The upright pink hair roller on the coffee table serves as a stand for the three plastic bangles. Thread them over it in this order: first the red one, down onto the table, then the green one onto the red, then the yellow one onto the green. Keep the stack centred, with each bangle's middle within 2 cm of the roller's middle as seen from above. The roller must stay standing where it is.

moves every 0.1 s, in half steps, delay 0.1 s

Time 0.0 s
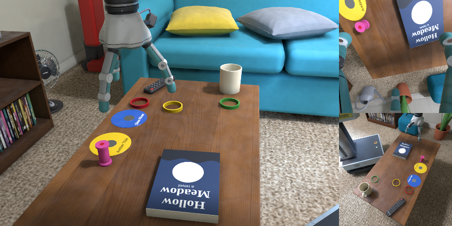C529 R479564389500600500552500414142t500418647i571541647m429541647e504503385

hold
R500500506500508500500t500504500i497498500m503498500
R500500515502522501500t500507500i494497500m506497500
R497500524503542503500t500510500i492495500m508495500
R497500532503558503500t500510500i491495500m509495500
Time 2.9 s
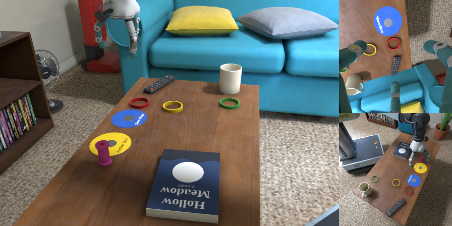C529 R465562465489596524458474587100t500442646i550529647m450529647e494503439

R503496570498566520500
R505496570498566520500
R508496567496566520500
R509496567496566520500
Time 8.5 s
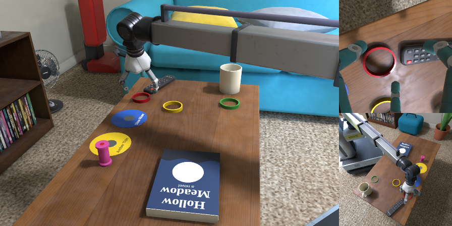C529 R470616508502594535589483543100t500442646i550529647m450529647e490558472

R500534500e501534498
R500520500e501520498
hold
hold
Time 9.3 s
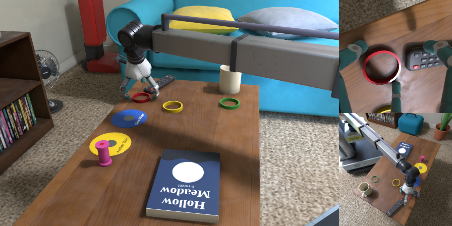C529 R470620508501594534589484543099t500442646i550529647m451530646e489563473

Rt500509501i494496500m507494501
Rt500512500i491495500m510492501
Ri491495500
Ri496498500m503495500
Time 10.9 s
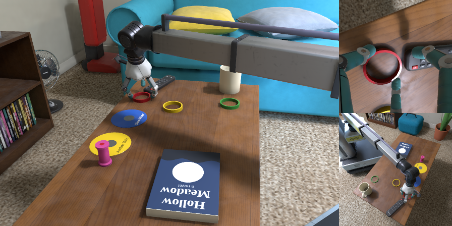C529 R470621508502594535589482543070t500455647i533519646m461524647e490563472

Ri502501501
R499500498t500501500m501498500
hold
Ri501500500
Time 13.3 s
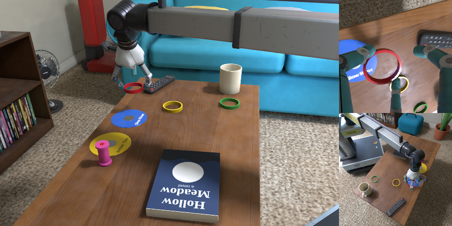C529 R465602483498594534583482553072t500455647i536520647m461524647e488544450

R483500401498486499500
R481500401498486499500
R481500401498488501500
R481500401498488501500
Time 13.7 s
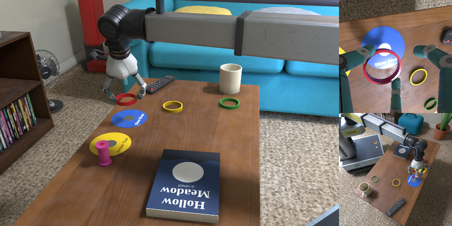C529 R461602462495594534578483560072t500455647i536520647m461524647e487544431

R481500401500486500500
R481500401500486500500
R481500401500488500500
R483500401498488499500
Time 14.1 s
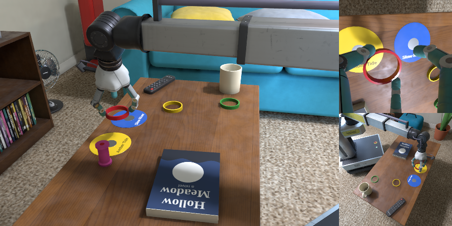C529 R456602440491594533572483568072t500455647i536520647m461524647e486544412

R482500403498488499500
R484500406500488500500
R484498412500488500500
R487500432499490502500
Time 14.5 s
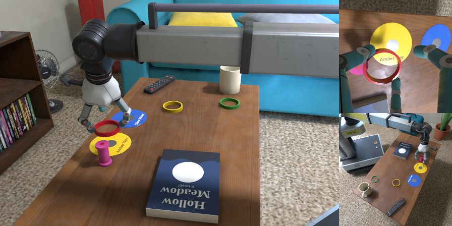C529 R453602420489594532565482574072t500455647i536520647m461524647e484544395

R491500454499494502500
R497500476
R498500491498498499500
hold
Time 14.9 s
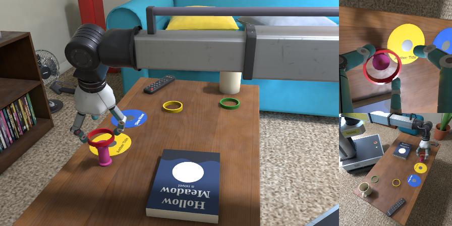C529 R451602413487594532563483576072t500455647i536520647m461524647e484544390

hold
hold
R500508500e499508498
R500524500e499526498
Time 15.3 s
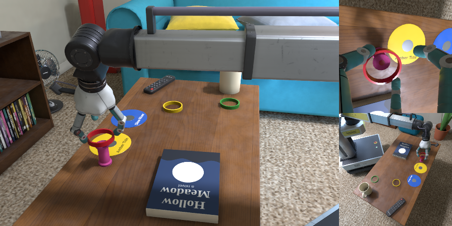C529 R451603414487594531563483576072t500455647i536520647m461524647e484545390

R500542500e498538501
R500554500e497546503
R500558500e496546505
R500554500502500501500e498544501
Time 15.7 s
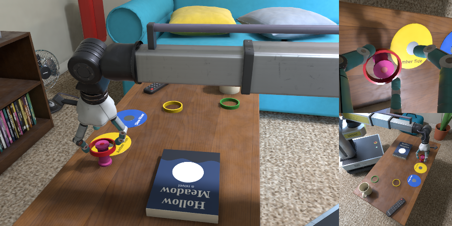C529 R451612414488595530563484576072t500455647i536520647m461524647e484554390

R500552500e499544498
R500542500e502544494
R500524500e502526494
hold
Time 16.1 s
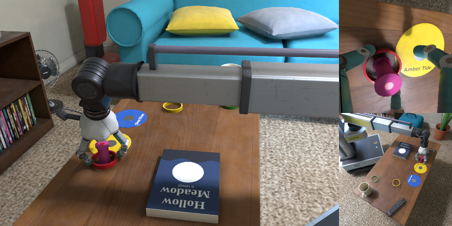C529 R451620414487594531563483576072t500455647i536520647m461524647e484563390

hold
Rt500501500m500499500
Rt500501500m500499500
Rt500499500m499500500
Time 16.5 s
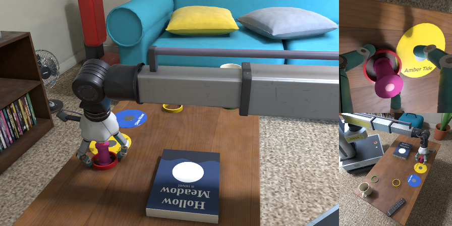C529 R451620414487594531563483576073t500455647i536520647m460524647e484562390

Ri501501500m499500500
Rt500498500i502501500m499501500
Rm499501500
Rt500496500i504502500m496502500
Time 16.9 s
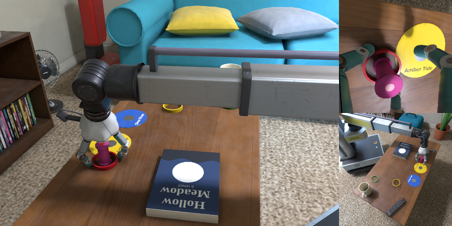C529 R451620414487594531563483576075t500453647i537521647m459525647e484562390

Rt500493500i509505500m494503500
Rt500495500m495502500
Rm498500500
hold
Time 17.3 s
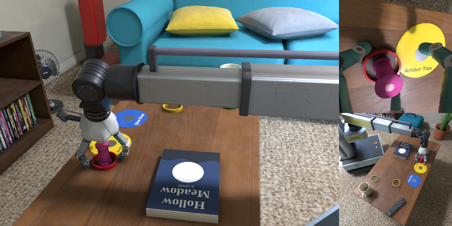C529 R451620414487594531563483576089t500448647i545526647m454527647e484562390

Ri501501500
hold
hold
hold
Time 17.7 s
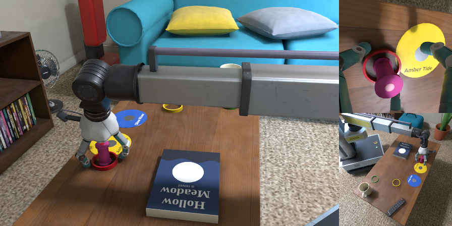C529 R451620414487594531563483576089t500448647i546526647m454527647e484562390

hold
hold
hold
R502498501
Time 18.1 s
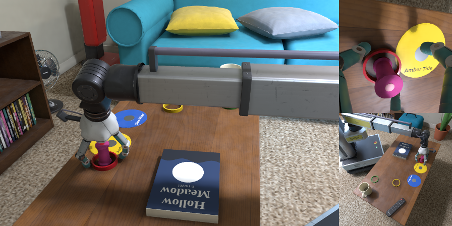C529 R451620414487594531563483576090t500448647i546526647m454527647e484562390

R502488501e500488500
R500474500e498474499
R500458500e499462498
R500446500e500456494
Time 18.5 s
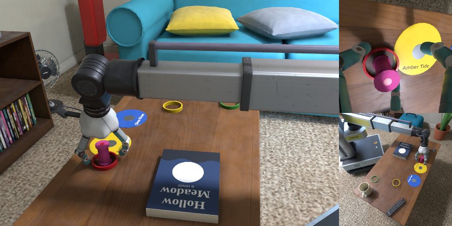C529 R452615414487594532563483576090t500448647i546526647m454527647e484557390

R500440500e502454492
R500442500e499456496
R500444500e499456498
R500446500e498456499
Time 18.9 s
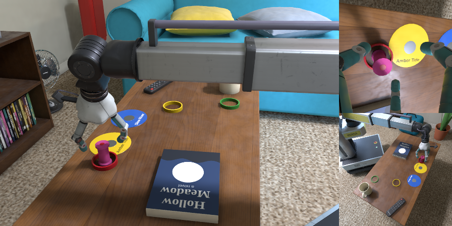C529 R452605414487593533563482576090t500448647i546526647m454527647e485547389

R500444500e498456499
R499446502e498456499
R500452500e497456503
R500468500e496464505
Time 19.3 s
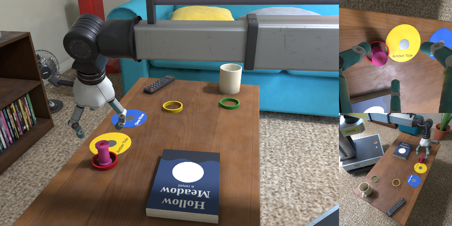C529 R451595414487594532563483576090t500448647i546526647m454527647e484537389

R500486500
hold
hold
hold
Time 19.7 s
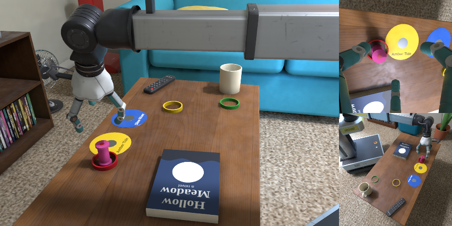C529 R451593414487594531563483576090t500448647i546526647m454527647e484535390

R517498513t500499500i501501500m499500500
R535498529500498500500t500495500i504502500m496502500
R559500548500494500500t500495500i504503500
R572502561500492500500
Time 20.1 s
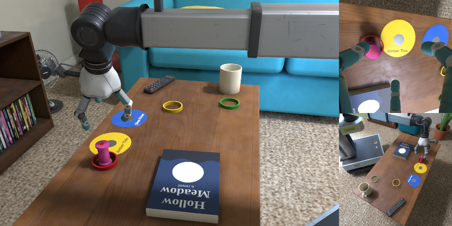C529 R458593420487594531561483577096t500444647i548528647m452528647e491535395

R581500565500492500500
R581500565500494500500
R581500565501494498500i501500500
R579500565499492498500
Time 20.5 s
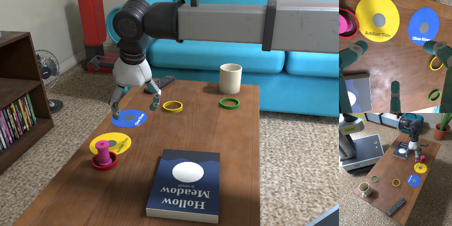C529 R476593434485594530557483580099t500443647i550529647m451528647e509535407

R579500565498492499500
R581500565500494500500
R581500565500494500500
R581500565500492500500
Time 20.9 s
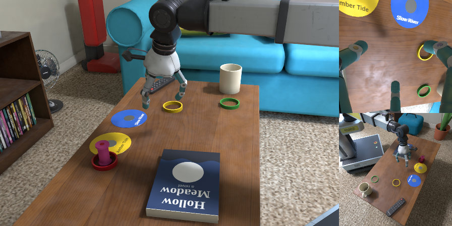C529 R493593448484594529552484584099t500442647i550529647m451528647e526535419

R579500565500492500500
R580500563501494498500
R579500565501494498500
R581500565500492500500
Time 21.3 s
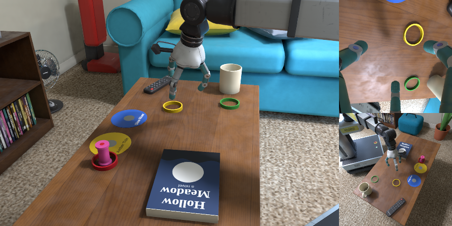C529 R510593461483595527548484586099t500442647i550529647m451528647e542535431

R581500565500492500500
R579500565500494500500
R579500565502494501500
R579500565502494501500
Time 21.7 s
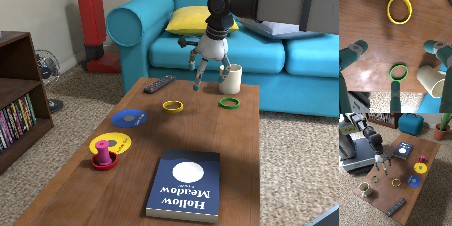C529 R528593475481594526543484589099t500442647i550529647m451528647e559535442

R578500562501492498500
R571500558501494498500
R556500543500496500500
R539500530500496500500
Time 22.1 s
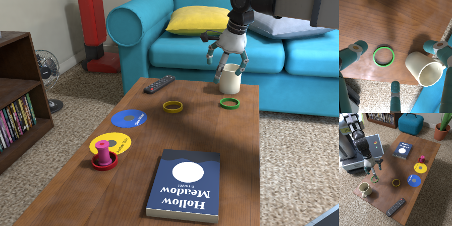C529 R543593487479594526539484591099t500442647i550529647m450528647e572535452

R520500516
hold
hold
hold
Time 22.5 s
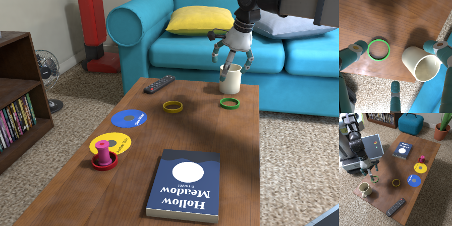C529 R545593489479594525538484591099t500442647i550529647m450528647e574535454

R500504500
R500516500e498516499
R500532500e498532499
R500546500e498542501
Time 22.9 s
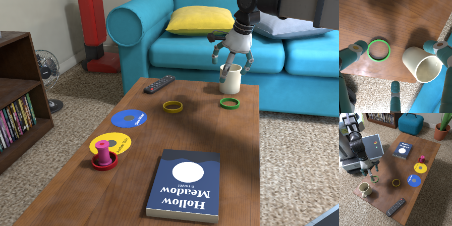C529 R545597489480594526538484591099t500442647i550529647m450528647e574539454

R500556500e494546505
R500558500e494546505
R500556500e498544501
R500554500e498544499
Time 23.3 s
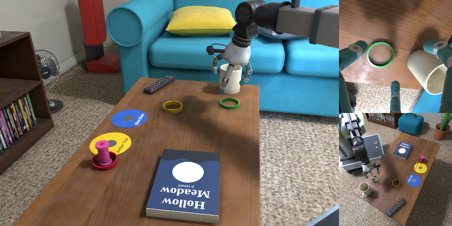C529 R545607489480595524538484591099t500442647i550529647m450528647e573549455

R500552500e501544498
R500540500e504542495
R500524500e502524494
hold
